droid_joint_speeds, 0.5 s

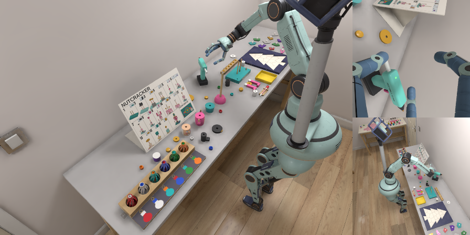R joints 27 32 94 70 72 -80, 563 -55 243, 40 76 -51, 83 -6 56, 88, tips 0 -52 147, 45 26 146, -45 26 146. Torso joints 282. Base. Camera -135 1031 970, 49 -52 -70, -76 -65 -6

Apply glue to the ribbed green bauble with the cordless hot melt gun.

[0.16, 0.55, -0.23, 0.43, 0.05, -0.05, 0.38, 0.000, 0.000, 0.000, 0.000, 0.000, 0.000, 0.000, 0.000, 0.000, 0.000, 0.000, 0.000, 0.000]
